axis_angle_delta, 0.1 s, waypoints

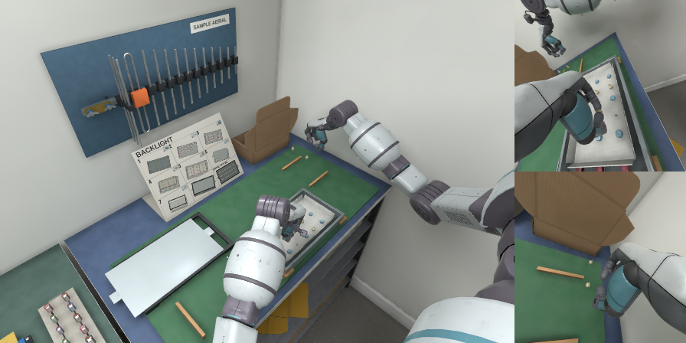R 772 -555 950, 0 0 -100, 94 -34 0, 7, tips 24 39 133, 27 78 135, 9 54 92. L 549 -132 905, 1 -1 -100, -23 97 -1, 0, tips 24 -44 132, 27 -72 135, 9 -55 79. Base. Camera 162 448 1783, 52 -54 -65, -71 -70 1

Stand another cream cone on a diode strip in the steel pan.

right position: 0.0 0.0 0.0; rotation: -0.36 0.33 -0.87 0.2; gripper: 0.6; thumb: 0.0 0.0 0.0; middle: 0.0 0.1 -0.1
left position: -1.9 -0.1 -0.6; rotation: -0.02 0.48 0.88 1.7; gripper: 0.1; thumb: 0.1 -0.7 -0.3; index: 0.1 0.5 -0.3; middle: 0.0 0.0 0.0
base: 0.0 0.0 0.0
